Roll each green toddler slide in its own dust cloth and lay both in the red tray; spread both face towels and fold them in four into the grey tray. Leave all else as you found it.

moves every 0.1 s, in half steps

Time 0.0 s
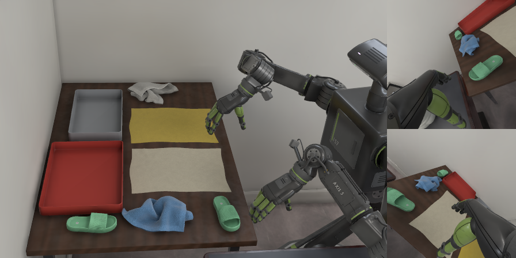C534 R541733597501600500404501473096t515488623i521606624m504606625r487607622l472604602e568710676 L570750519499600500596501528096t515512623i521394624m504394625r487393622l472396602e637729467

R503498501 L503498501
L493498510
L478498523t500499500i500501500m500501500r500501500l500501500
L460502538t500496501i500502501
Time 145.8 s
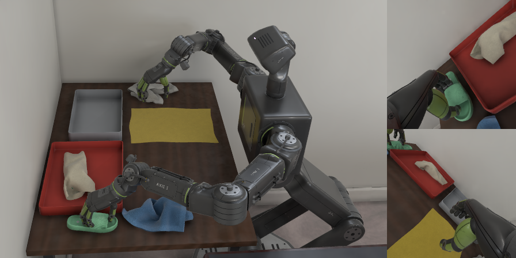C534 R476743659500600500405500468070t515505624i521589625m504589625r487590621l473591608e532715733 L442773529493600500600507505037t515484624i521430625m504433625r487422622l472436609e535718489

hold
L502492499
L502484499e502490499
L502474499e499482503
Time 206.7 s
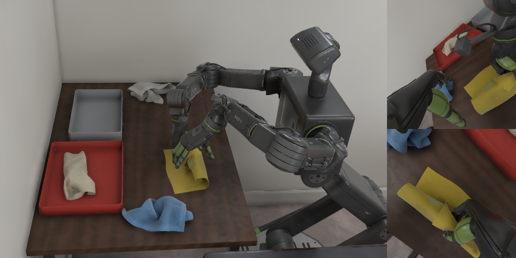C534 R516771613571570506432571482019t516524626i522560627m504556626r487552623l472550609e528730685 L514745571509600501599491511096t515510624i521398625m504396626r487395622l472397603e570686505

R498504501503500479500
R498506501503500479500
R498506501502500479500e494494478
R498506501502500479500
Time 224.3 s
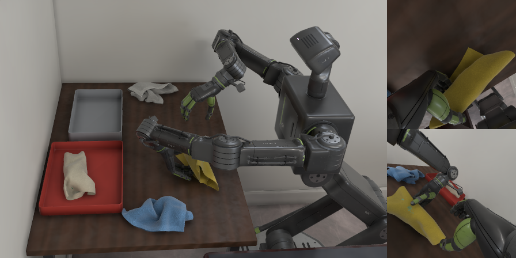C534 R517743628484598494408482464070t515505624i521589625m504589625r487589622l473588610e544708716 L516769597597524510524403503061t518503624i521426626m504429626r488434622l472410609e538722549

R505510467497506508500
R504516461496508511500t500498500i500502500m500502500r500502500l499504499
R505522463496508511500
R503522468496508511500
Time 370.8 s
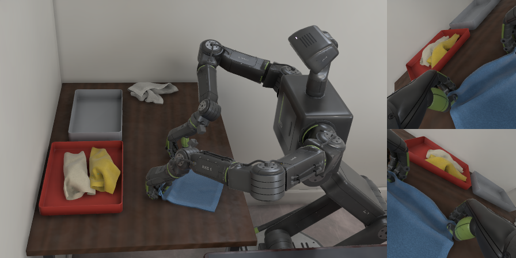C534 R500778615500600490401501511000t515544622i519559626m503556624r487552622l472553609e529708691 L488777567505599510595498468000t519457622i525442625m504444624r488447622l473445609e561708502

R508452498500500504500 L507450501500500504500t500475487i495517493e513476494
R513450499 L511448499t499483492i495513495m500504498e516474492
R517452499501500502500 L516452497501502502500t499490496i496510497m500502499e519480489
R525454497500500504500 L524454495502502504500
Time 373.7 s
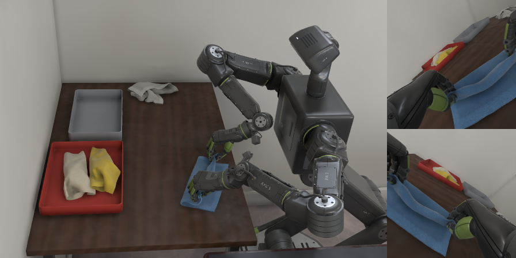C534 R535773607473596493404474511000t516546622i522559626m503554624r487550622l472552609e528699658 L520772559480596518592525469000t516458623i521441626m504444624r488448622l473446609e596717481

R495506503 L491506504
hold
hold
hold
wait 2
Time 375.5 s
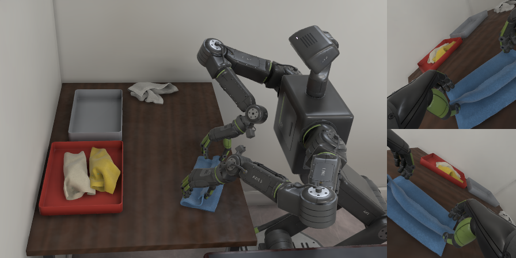C534 R534771608486599492401486509040t515520625i521574626m504574625r487575622l472577609e528697668 L519770559491599514593513467041t515481624i521425625m504425625r488425621l472422610e590712483

R503476507499496494500t500496500i500504500m500504500r500504500l501504500 L498474496496504495500m500495500
R502474510501494493500t500492500i500507500m500507500r500507500l501506500 L497474495496504495500t500507500i500494500m500494500r500494500l501494500
R502474510501490493500t500496500i500504500m500504500r500504500l500504500 L499474494496504495500i500496500m500495500r500495500
R503474512504484494500t500494500i500505500m500505500r500505500l500505500 L498472492496506495500t500505500i500496500m500496500r500495500l500496500
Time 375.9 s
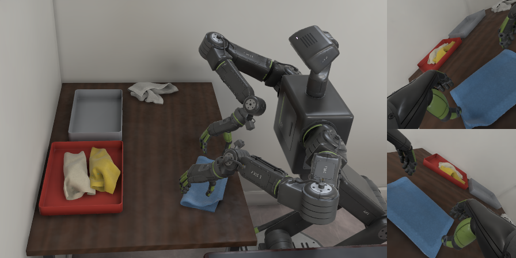C534 R534766610491599492400492502054t515513625i521581626m504581625r487581622l473584609e530694675 L518765557495599511593509464055t515488624i521418625m504418625r487418621l473415610e591709484

R503472516506480495500i500504500m500504500r500504500l500504500 L498470490494508496500t500504500i500496500m500496500r500496500l500496500
R505470520505476496500t500496500i500504500m500504500r500504500l500502500 L496468486492508497500r500497500
R506470522505476496500t501497500i500503500m500503500r500503500l500502500 L497468484492508497500t500503500i500497500m500497500r500498500l500498500
R504474518505480497500l500502500 L497474488495506498500
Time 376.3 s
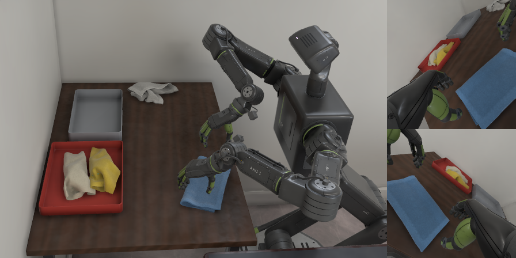C534 R535760614496600495401495485063t515508625i521586626m504586625r487586622l473588609e533690686 L517759554498600506591504458063t515492624i521414625m504414625r487414621l472411609e591707484

R504480514504486498500 L498480490497504499500r500499500
R503488507 L499488494
R502496504500498500500
R501498502
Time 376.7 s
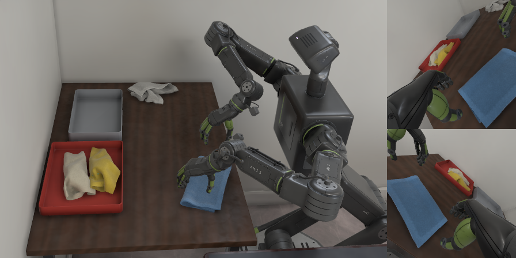C534 R535758615496600496402496480064t515508625i521586626m504586625r487586622l473589609e535689691 L517757552499600505590504457064t515493624i521414625m504414625r487413621l472411609e592706484

hold
hold
R501498502500494500500
R503500501500486500500t500499500i500501500r500501500
R503502501500480500500
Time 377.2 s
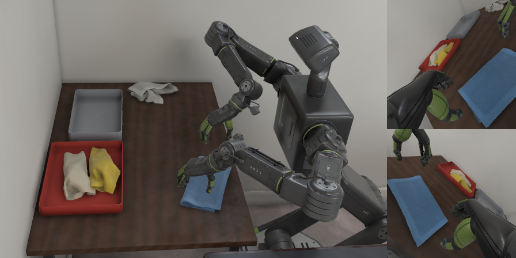C534 R535758615497600496404496473064t515507625i521586626m504586625r487587622l473589609e535690692 L517757552499600505590504457064t515493624i521414625m504414625r487413621l472411609e592706484

R502502499501474502500m500501500l500501500
R502502499501470502500
R501502497499470503500r500501500
R501504497499470503500
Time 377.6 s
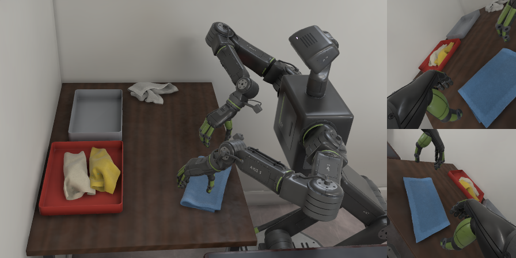C534 R535759614496600496411495455065t515507625i521587626m504587625r487587622l473589609e536693699 L517757552499600505590504457064t515493624i521414625m504414625r487413621l472411609e592706484

R503506497501470502500t500499500i500501500m500501500
R503508497501470502500e508510523
R500508496499472503500l500501500
R500508496499472503500
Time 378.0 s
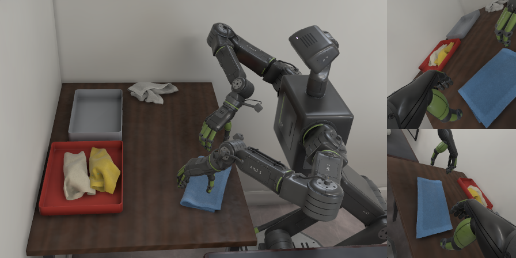C534 R535761613496600495425493434067t515506625i521587626m504588625r487588622l472590609e538696704 L517757552499600505590504457064t515493624i521414625m504414625r487413621l472411609e592706484

R502510495501470502500t500499500i500501500r500501500
R502510495501470502500l500501500
R502510495498470501500
R502512495498470501500
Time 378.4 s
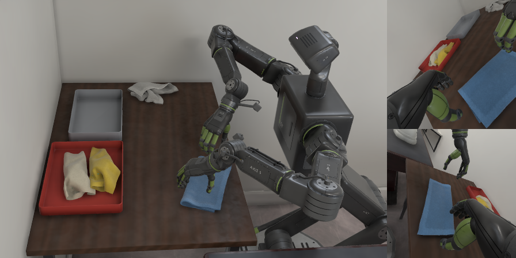C534 R535764611496600494442493419068t515506625i521588626m504588625r487589622l473590609e539700708 L517757552499600505590504457064t515493624i521414625m504414625r487413621l472411609e592706484

R501516493498472501500
R498520492498472501500
R498526490498470501500
R498528490498470501500e495510498
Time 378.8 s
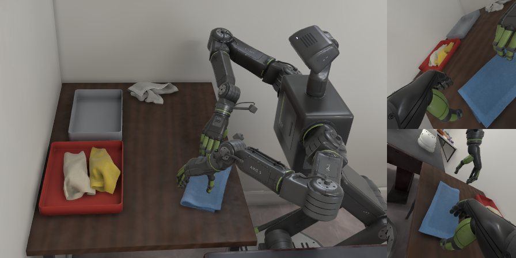C534 R535769609497600492461491408068t515506625i521588626m504588625r487589622l473590609e539704709 L517757553499600505590504457064t515493624i521414625m504414625r487413621l472411609e592706484

R498530492498472501500e495508494
R500532496498478501500e494514496 Le501492502
R502534499498486501500e493520494
R501530502498492501500
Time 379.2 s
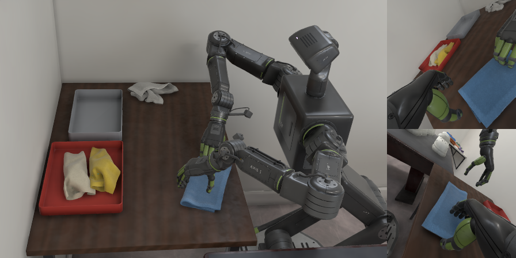C534 R535777607497600491475490404068t515506625i521588626m504588625r487589622l473590609e537706708 L517757552499600505590504457064t515493624i521414625m504414625r487413621l472411609e592705484

R501526502
R501514502
R503506501
hold
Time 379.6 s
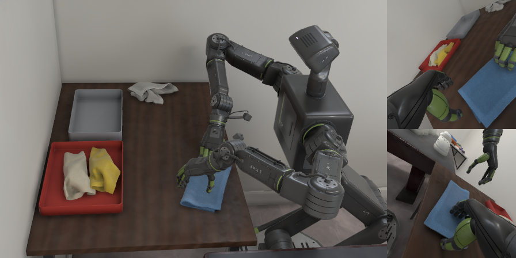C534 R535779607497600490476490403068t515505625i521588626m504588625r487589622l473590609e536709708 L517757553499600505590504457064t515493624i521414625m504414625r487413621l472411609e592705484

hold
R501504502
hold
Ri500501500r500497500l500498500
Rt500505500i500498500m500498500r500494500l500495500
R501502502t501511500i500495500m500497500r500495500l500497500
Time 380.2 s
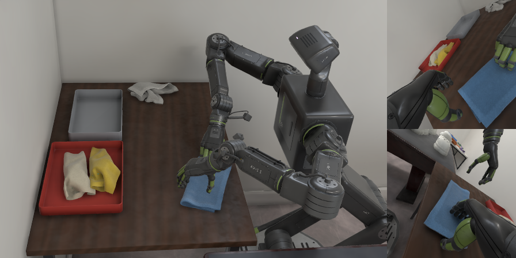C534 R535779607498600491476491403068t515505625i521588626m504588625r487587622l473587610e536709707 L517757553499600505590504457064t515493624i521414625m504414625r487413621l472411609e592705484

R500502500t501522498i499489499m500494499l499500499
R501502497496500502500t502525497i499488499m500492499r500497500l499501498
R501502497t502527494i500484498m500489498r500493500l499497498
R502498499t501515496m500490499r500492500l499495499
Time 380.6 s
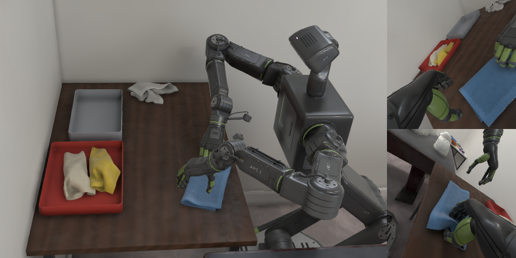C534 R534780607497599490476489403031t517531622i521575625m504578624r487580622l473581610e536710707 L517757552499600505590504457064t515493624i521414625m504414625r487413621l472411609e592705484

R500498500498500501500t500502500i500495500m500496500r500496500l499498499
R502498499496500502500t498486504i500504501m500502502r500501500l500501500
R502498499t498478504i500509501m500506501r500504500l500503500
R502500499497500499500t499483503i500507501m500503501r500501500l500501500
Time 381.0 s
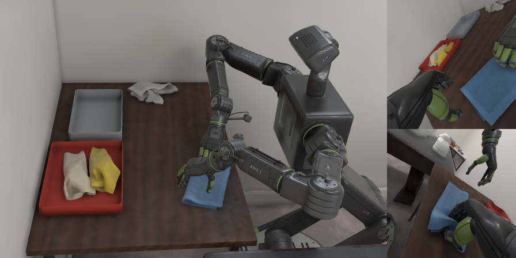C534 R534780606496599488476487404036t515525623i521574625m504576625r487578622l472580609e536711708 L517757553499600505590504457064t515493624i521414625m504414625r487413621l472411609e592705484

R499500498i500505501m500502501
R500500500498500501500t500496501i500500501m500498501r500497500l500497500
R500500500i500498500m500498500
R501502502498500501500t500501500i500495499m500496499r500496500l500496500
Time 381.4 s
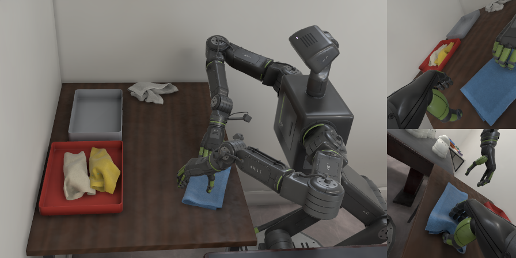C534 R534779605496599486476486404043t515519624i521577626m504576626r487576622l472578609e536711708 L517757552499600505590504457064t515493624i521414625m504414625r487413621l472411609e592705484

R500502500t500509499i500495499m500498499r500495500l500495500
R500502500498502501500t501519496i500491498m500496499
R500502500496500502500t502530491i500486497m500493498r500497500l500497500
Rt503529489i500484496m500491498r500496500l501497500
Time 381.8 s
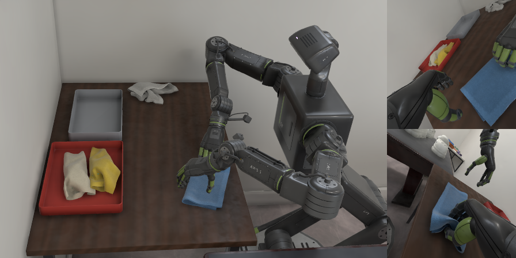C534 R534780605496599485476484404017t516537621i521567624m504571624r487571622l472573609e536713708 L517757552499600505590504457064t515493624i521414625m504414625r487413621l472411609e592705484

R500498500498500501500t502517494m500492499r500495500l501495500
Rt500506499i500492499r500494500l500494500
R502498499498500501500t500502501i499493499r500495500l500495500
R502498499496500502500t500500501m500498500r500496500l500496500
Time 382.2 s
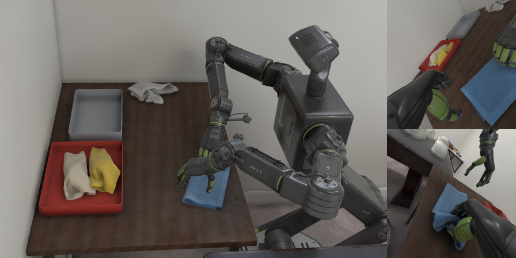C534 R534780605496599484476484404004t517546619i521564624m504565623r487566622l472568609e536713709 L517757553499600505590504457064t515493624i521414625m504414625r487413621l472411609e592705484

Rt500499501i500495499m500498501r500496500l500496500
R502498499497500499500t500499501
R502498499497500499500m500498500r500497500l500497500
R500500500498500501500t500504499i500495499m500498500
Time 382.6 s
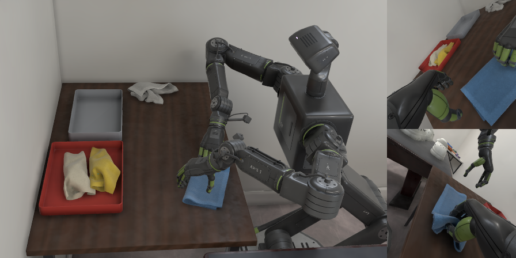C534 R534779604495598482476481405005t516542621i521561624m504562624r487561622l472563609e536714709 L517757553499600505590504457064t515493624i521414625m504414625r487413621l472411609e592705484

R502500499498500501500t501510496i499492498m500496499
R502498499498500501500t501513494i499490497m500495498r500499500l500499500
R501498502498500501500t502519491i499487496m501494498r500498500l500498500
R501498502496500502500t503520490i500486495m501494498
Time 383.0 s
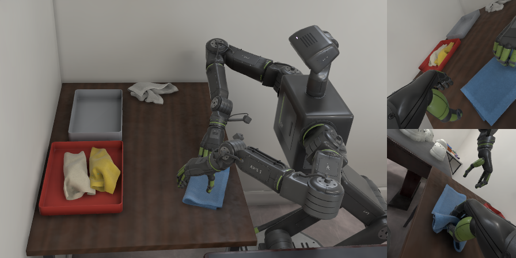C534 R534779604495598481476480405001t516544620i521560624m504560624r487559622l472561609e537715710 L517757553499600505590504457064t515493624i521414625m504414625r487413621l472411609e592705484

Rt503521489i500485494m500494498
R502500499t503522489i499484494m500493498r500498500l500499500
R502500499498500501500l500499500
R500498500i499483494m500493498l500498500
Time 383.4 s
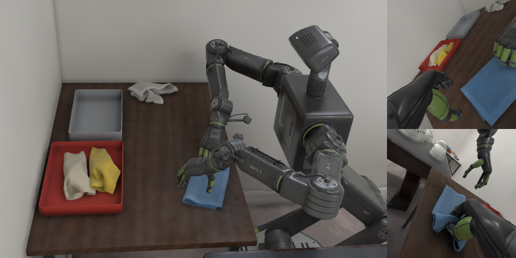C534 R534779604494598479476479405000t516546620i521560625m504559624r487557622l472559609e537717710 L517757553499600505590504457064t515493624i521414625m504414625r487413621l472411609e592705484

R500498500497500499500t503522488m500492497r500498500
Rt503523488i499482493l500498500
Rm501492497
Ri499482493r500499500
Rl500499500
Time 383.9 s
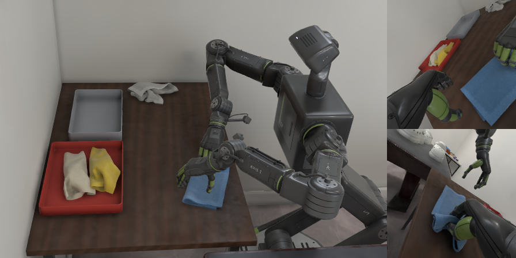C534 R534779604495597478476477405000t517546621i521560625m504558625r487555622l472557609e537717710 L517757553499600505590504457064t515493624i521414625m504414625r487413621l472411609e592705484

Ri499481493r500499500
Rt503524487m501491496
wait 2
R501488497501502502500r500499500l501499500
R500476491503504501500i500481492
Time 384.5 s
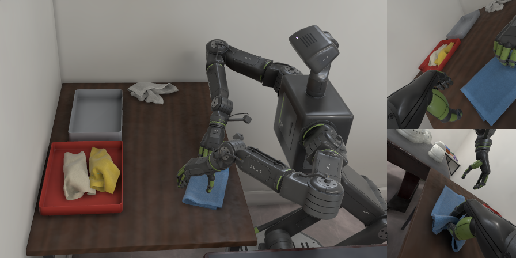C534 R534778603494597479475478406000t516546621i520560625m504558625r487554622l472556609e537716710 L517757553499600505590504457064t515493624i521414625m504414625r487413621l472411609e592705484

R497460484502504499500
R496448482502506499500
R495442485504508498500i497481492
R496442491504508500500
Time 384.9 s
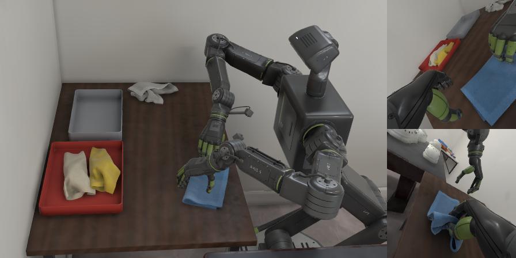C534 R532767599494598481471480406000t517546621i522559625m505558625r487553622l473555609e535709706 L517757552499600505590504457064t515493624i521414625m504414625r487413621l472411609e592705484

R493442494504510500500e506448489
R491442500504514498500e509450491
R489440501502516499500e511458495
R488440499502516499500e512458492
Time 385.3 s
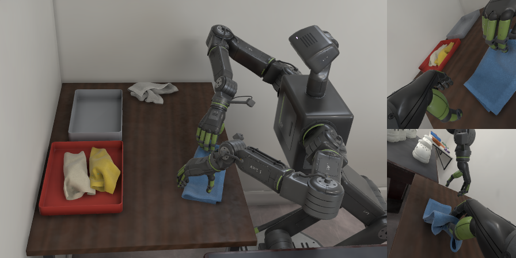C534 R530756599493598484462482409000t517546621i521559625m504558624r487553622l473555609e537698704 L517757552499600505590504457064t515493624i521414625m504414625r487413621l472411609e592705484

R488442499504516498500e512456488
R488442499504516498500
R487444500502516499500
R485446500502516499500
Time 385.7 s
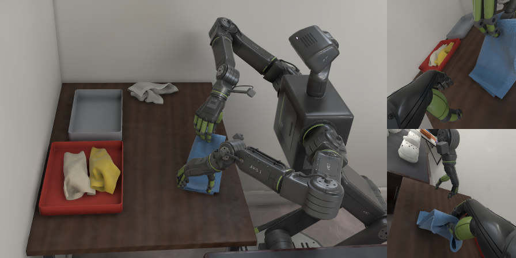C534 R526742598493599487450485415000t516546621i521559625m504558624r487553622l473555609e540690702 L517757552499600505590504457064t515493624i521414625m504414625r487413621l472411609e592705484

R486448502502518499500
R485452505502520499500
R483452510502522499500
R483452515502522499500
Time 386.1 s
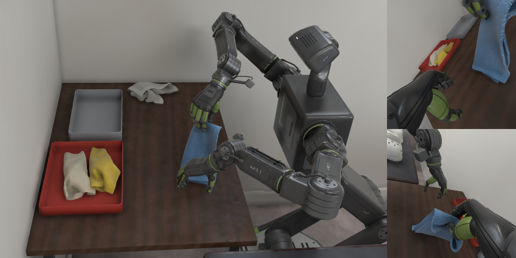C534 R522732600492599490437487423000t516546621i521559625m504558624r487553622l473555609e542684700 L517757552499600505590504457064t515493624i521414625m504414625r487413621l472411609e592705484

R482454517500522500500e520470500
R481456520500522500500
R479458525502522499500
R478460528502524499500
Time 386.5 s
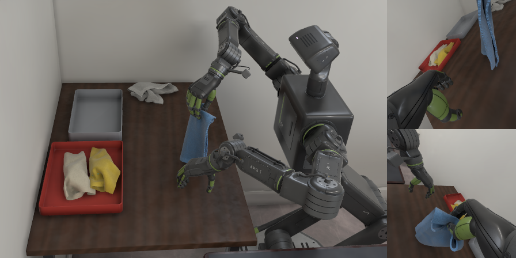C534 R517723604491599492425488435000t516546621i521559625m504558625r487553622l473555609e546678701 L517757552499600505590504457064t515493624i521414625m504414625r487413621l472411609e592705484

R477462531502522499500
R477462531502522499500
R481470526500518500500
R487478519500512500500
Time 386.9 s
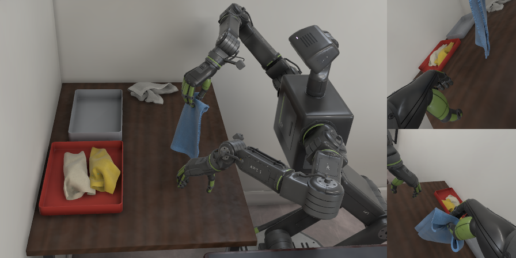C534 R512716610491599494416489447000t516546621i521559625m504558625r487553622l473555609e549676702 L517757552499600505590504457064t515493624i521414625m504414625r487413621l472411609e592705484

R494490511500506500500
R500496504
hold
hold
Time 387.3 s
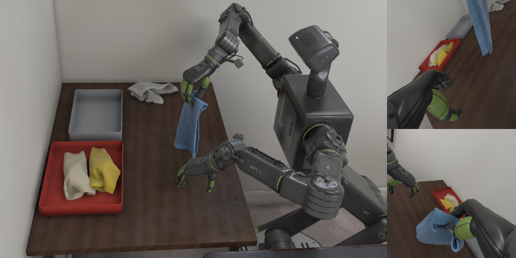C534 R512715611491599494415489448000t515546621i521559625m504558625r487553622l473555609e550675702 L517757552499600505590504457064t515493624i521414625m504414625r487413621l472411609e592705484

hold
hold
hold
hold
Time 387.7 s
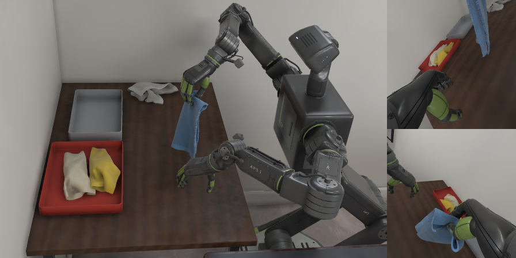C534 R512715610491599494415489448000t515546621i521559625m504558625r487553622l473555609e550675702 L517757552499600505590504457064t515493624i521414625m504414625r487413621l472411609e592705484

hold
hold
hold
hold
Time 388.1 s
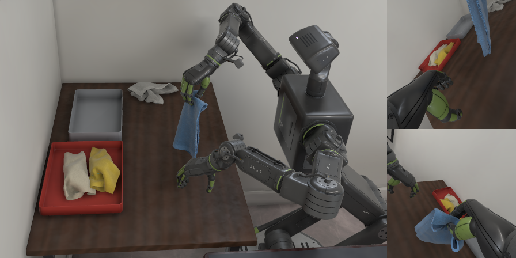C534 R512715610491599494415489448000t515546621i521559625m504558625r487553622l473555609e550675702 L517757552499600505590504457064t515493624i521414625m504414625r487413621l472411609e592705484

hold
hold
hold
hold
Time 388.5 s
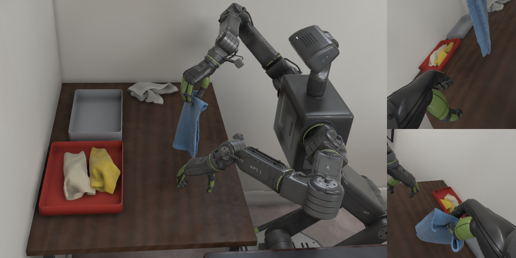C534 R512715610491599494415489448000t515546621i521559625m504558625r487553622l473555609e550675702 L517757552499600505590504457064t515493624i521414625m504414625r487413621l472411609e592705484

hold
hold
B501500500
B507496500
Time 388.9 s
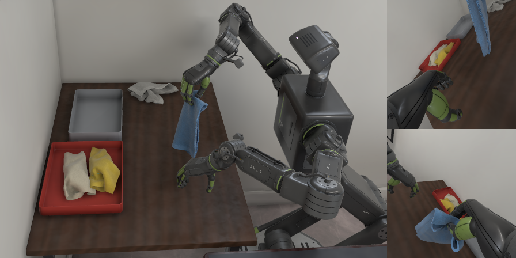C534 R512715610491599494415489448000t515546621i521559625m504558625r487553622l473555609e550675702 L517757552499600505590504457064t515493624i521414625m504414625r487413621l472411609e592705484

B519490500
B533484501
Rt504525487 B544479501
B550476501
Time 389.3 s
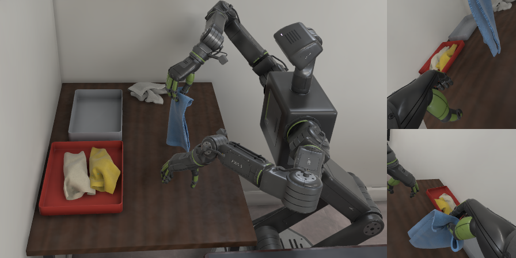C534 R496715616490599494415489448000t515546621i521559625m504558625r487553622l473555609e536676707 L501757558498600505590504457064t515493624i521414625m504414625r487413621l472411609e579705489

B552475501
R504496500m500490496r500499500 B550476501
B543479500
Rt504525486l500499500 B533484500
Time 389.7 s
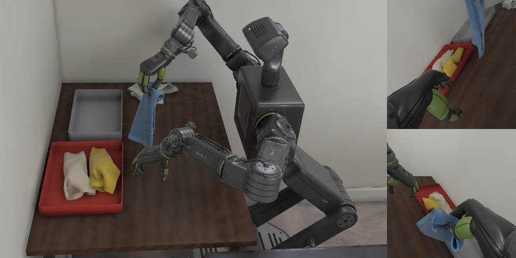C534 R473715624491599494415489448000t515546622i521559625m504558625r487553622l473555609e513675715 L479758566499600505590503457064t515493624i521414625m504414625r487413621l472411609e557705497

Ri499480492 B520491500
hold
hold
Rm501490496
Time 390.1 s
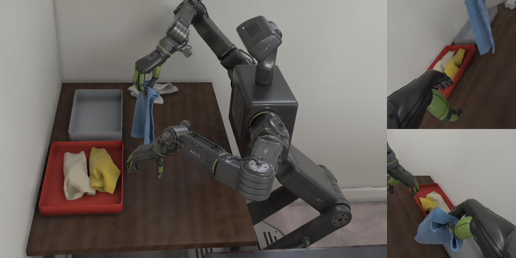C534 R472715625490599494416489448000t517546622i525558626m504557625r487553622l473554609e508675717 L477757567498600505590504457064t515493624i521414625m504414625r487413621l472411609e552705498

Rr500499500
Rt502526486
hold
Ri495481492l500499500
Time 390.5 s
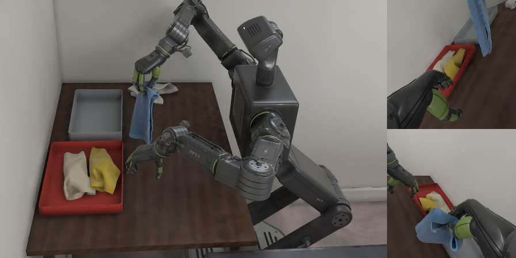C534 R470715625491599494415489448000t517546622i525558626m504557625r487552622l473554609e508675717 L476757567499600505590503457064t515493624i521414625m504414625r487413621l472411609e552705499

hold
hold
hold
R496496515500504500500
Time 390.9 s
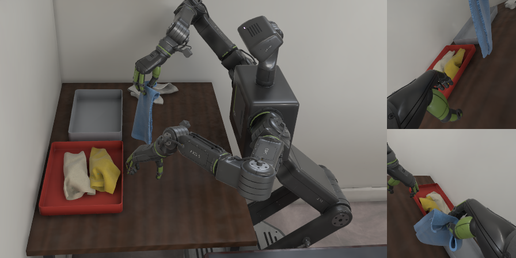C534 R471715625491599494415489448000t517546622i524558626m504557625r487552622l473553609e508675717 L476757567499600505590504457064t515493624i521414625m504414625r487413621l472411609e552705499

R487492530500508500500
R481488546500510500500
R478484557500514500500
R476484562500516500500t503526485
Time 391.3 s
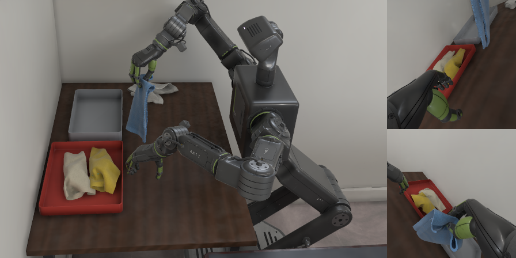C534 R467713633490599495412489454000t517546622i524558626m504557625r487552622l473553609e510677722 L476757567499600505590504457064t515493624i521414625m504414625r487413621l472411609e552705499

R474486563500516500500
R473488561500516500500
R475488560500516500500e519508527
R475490560500516500500e519506527
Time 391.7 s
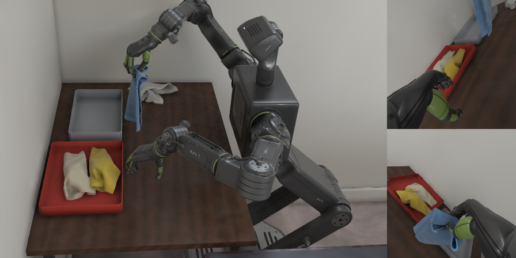C534 R460711648490599496406489467000t516546622i524558626m504557625r487552622l473553609e514680729 L476757567499600505590503457064t515493624i521414625m504414625r487413621l472411609e552705499

R473494561500516500500e516512526
R473496561500514500500e513516525
R473498561500512500500e513518525
R473496561501510502500e513516523
